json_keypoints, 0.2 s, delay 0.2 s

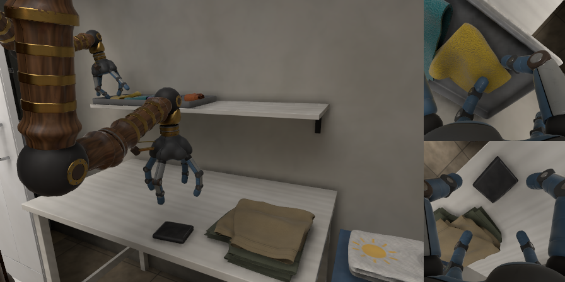R 477 -114 169, 0 0 -100, 99 13 0, 140, tips 0 -80 179, 80 0 179, 0 80 179, -80 0 179. L 865 517 425, 14 -17 -98, -96 21 -17, 40, tips 0 29 179, 146 0 158, 0 -30 179, -146 0 158. Base. Camera -216 -629 545, 85 45 -25, 46 -89 -3
{"right": {"points": [477.1, -114.7, 289.3, 397.4, -124.8, 169.4, 556.4, -104.1, 169.1], "thumb": [0.0, -80.1, 179.2], "index": [79.6, 0.1, 179.0], "middle": [0.0, 79.8, 178.9], "ring": [-79.5, -0.2, 179.0]}, "left": {"points": [848.2, 537.3, 541.7, 835.7, 522.9, 419.4, 893.5, 510.6, 429.7], "thumb": [0.0, 29.5, 179.3], "index": [145.8, 0.0, 157.6], "middle": [-0.3, -30.1, 178.9], "ring": [-145.8, 0.0, 157.6]}, "base": [0.0, 0.0, 0.000]}

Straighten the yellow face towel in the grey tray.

{"right": {"points": [477.1, -114.9, 289.3, 397.3, -125.0, 169.4, 556.4, -104.3, 169.1], "thumb": [0.0, -79.9, 179.2], "index": [79.8, -0.3, 179.0], "middle": [0.0, 79.9, 179.2], "ring": [-79.3, -0.1, 179.0]}, "left": {"points": [846.5, 532.6, 533.5, 834.1, 518.2, 411.3, 891.7, 505.9, 421.5], "thumb": [0.0, 29.1, 179.4], "index": [145.8, 0.0, 157.5], "middle": [-0.4, -30.0, 179.0], "ring": [-146.1, 0.0, 157.4]}, "base": [0.1, -0.2, 0.000]}
